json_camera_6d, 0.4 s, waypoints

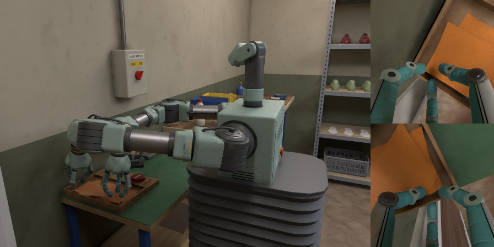R -252 252 1024, -11 96 26, 4 26 -96, 26, tips 0 -21 146, 18 10 146, -18 10 146. L -434 232 1116, -23 86 45, 83 -6 55, 25, tips 0 21 146, 18 -10 146, -18 -10 146. Base. Camera 571, -1 -96 -27
{"right": {"position": [-0.252, 0.252, 1.024], "rotation": [0.993, 0.096, 0.071, 0.044, 0.261, -0.964], "gripper": 0.026, "thumb": [0.000, -0.021, 0.146], "index": [0.018, 0.010, 0.146], "middle": [-0.018, 0.010, 0.146]}, "left": {"position": [-0.434, 0.232, 1.116], "rotation": [-0.500, -0.501, 0.707, 0.835, -0.062, 0.547], "gripper": 0.025, "thumb": [0.000, 0.021, 0.146], "index": [0.018, -0.010, 0.146], "middle": [-0.018, -0.010, 0.146]}, "base": [0.000, 0.000, 0.000]}

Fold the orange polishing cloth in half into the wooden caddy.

{"right": {"position": [-0.209, 0.190, 1.039], "rotation": [0.993, 0.095, 0.072, 0.045, 0.260, -0.964], "gripper": 0.069, "thumb": [0.000, -0.043, 0.146], "index": [0.037, 0.021, 0.146], "middle": [-0.037, 0.021, 0.146]}, "left": {"position": [-0.403, 0.175, 1.108], "rotation": [-0.500, -0.500, 0.707, 0.835, -0.062, 0.547], "gripper": 0.068, "thumb": [0.000, 0.043, 0.147], "index": [0.037, -0.021, 0.146], "middle": [-0.037, -0.021, 0.146]}, "base": [0.000, 0.000, 0.000]}
